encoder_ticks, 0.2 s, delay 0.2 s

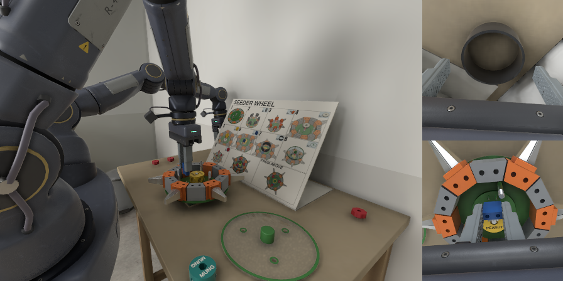R joints -27 38 12 109 -31 50 57, 365 9 99, 0 0 -100, -6 100 0, 23. L joints 14 64 15 39 -28 74 -59, 676 297 64, 6 -11 -99, 84 54 -1, 110. Torso joints 491. Base. Camera 175 -487 300, 47 85 -24, 87 -49 -2
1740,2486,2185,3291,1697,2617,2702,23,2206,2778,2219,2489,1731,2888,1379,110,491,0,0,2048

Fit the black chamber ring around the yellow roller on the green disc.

1739,2502,2177,3296,1687,2596,2708,0,2206,2778,2219,2489,1730,2888,1379,110,491,0,0,2048
